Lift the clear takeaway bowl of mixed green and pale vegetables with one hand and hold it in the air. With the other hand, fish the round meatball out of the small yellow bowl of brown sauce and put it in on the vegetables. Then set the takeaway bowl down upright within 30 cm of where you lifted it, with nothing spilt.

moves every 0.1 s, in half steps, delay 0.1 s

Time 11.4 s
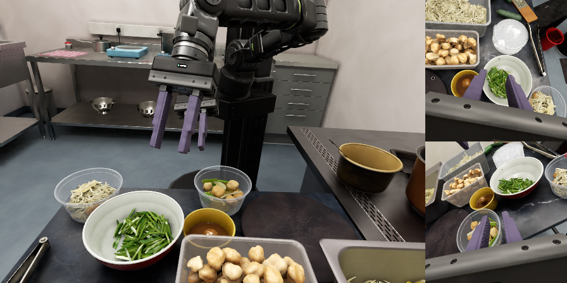C527 R493573379501556417403522513025e492492511 L483551340485583446404500527039e560498429

R510520468
R502508485500498500500
hold
hold
hold
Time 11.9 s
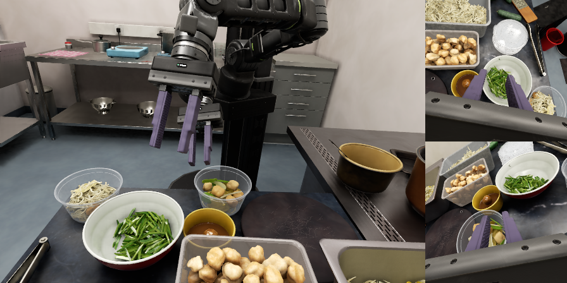C527 R495577372503556417403522511025e486501505 L483551340485583446404500527039e560498429

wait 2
L501498503
hold
R501498505
hold
R501498503
hold
R500504500
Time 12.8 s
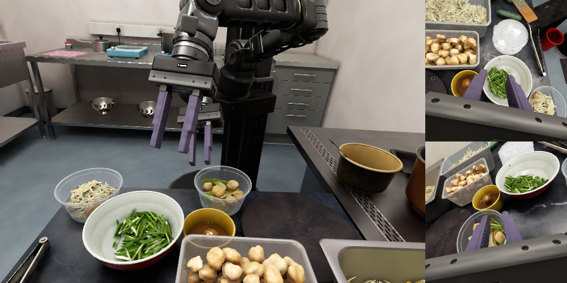C527 R495577373503556417403522511025e486501505 L483551340485583446404500527039e560498429

R501514494
R500528488
R499536483
R499538483
R500534488
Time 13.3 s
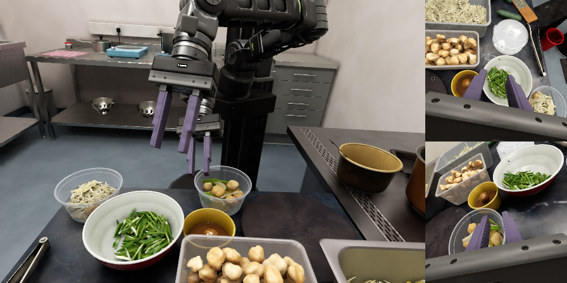C527 R495584369503556417403522511025e485508502 L483551340485583446404500527039e560498429

R501526494498500499497
R501520498
R502514501
hold
R501498503499500502497
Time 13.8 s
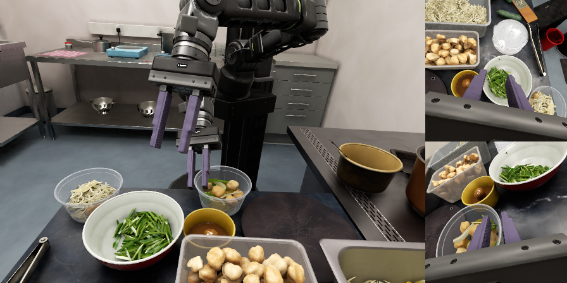C527 R495591367504556417403522511022e484517500 L483551340485583446404500527039e560498429

hold
R500498504500500500497
hold
R500498504500500500497
hold
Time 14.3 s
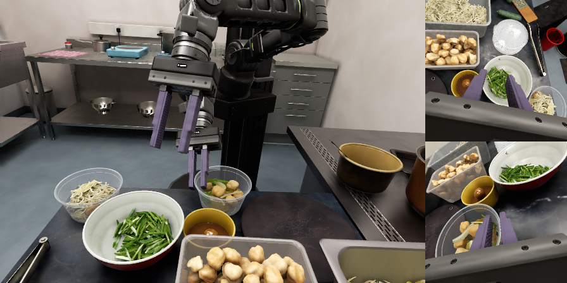C527 R495591367503556417403522511013e484517500 L483551340485583446404500527039e560498429

R502498504500500500497
hold
R501498503500500500497
hold
R500498504
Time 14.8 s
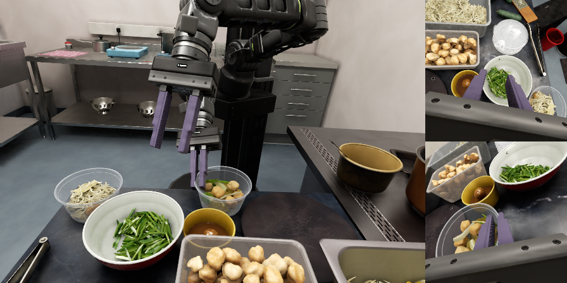C527 R495591367503556417403522511008e484517500 L483551340485583446404500527039e560498429

hold
hold
hold
R497484505
R492470505
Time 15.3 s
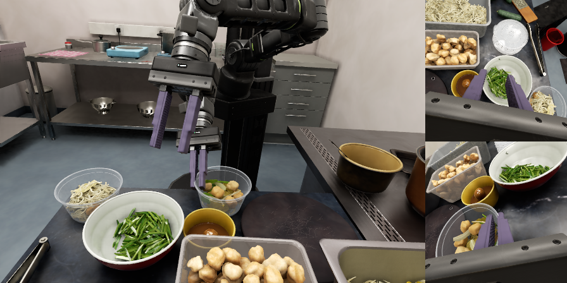C527 R495590367503556417403522511008e484516500 L483551340485583446404500527039e560498429

R485450505
R477438507 L502500504
R466430510 L515510507
R453434511500498500500 L532524513
R437444511 L553544521
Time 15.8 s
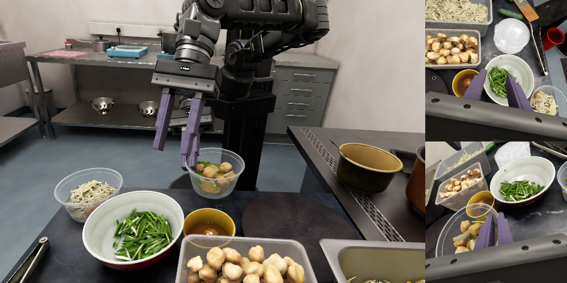C527 R488576368503556417403522511008e477507502 L485553341485583446404500527039e561498430

R422460513500496500500 L569562525
R412476514 L572574525
R410486513498496499500 L566580519
R420494512 L551586505
R433496511498498499500 L533586492
